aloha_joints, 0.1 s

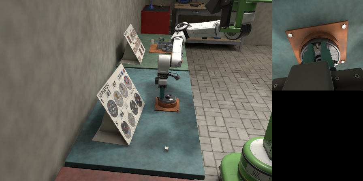R joints 44 80 -118 126 64 -74 86, 723 80 67, 0 -1 -100, 4 -100 1, 17. Torso joints 538. Base. Camera 689 1459 799, 13 -88 -46, -99 -15 1
[0.764, 1.397, -2.063, 2.196, 1.125, -1.297, 1.499, 0.18, 0.538, 0.000, 0.000, 0.000]

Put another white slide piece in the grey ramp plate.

[0.764, 1.395, -2.059, 2.189, 1.135, -1.292, 1.489, 0.34, 0.538, 0.000, 0.000, 0.000]
